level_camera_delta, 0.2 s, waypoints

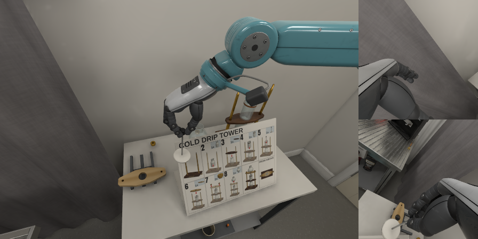R 7 262 252, -1 100 0, -100 -1 1, 4, tips 15 35 124, 23 52 125, 6 55 125. L -398 -30 205, 0 100 0, 26 0 -97, 96, tips 15 12 123, 21 -106 124, 4 -106 125. Base. Head -15 42. Camera 653, 0 67 74, 100 0 0

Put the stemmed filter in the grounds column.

R535477535500515499496t501513496i498493497m500493497 L500501499500500500500 B500500500 E501500
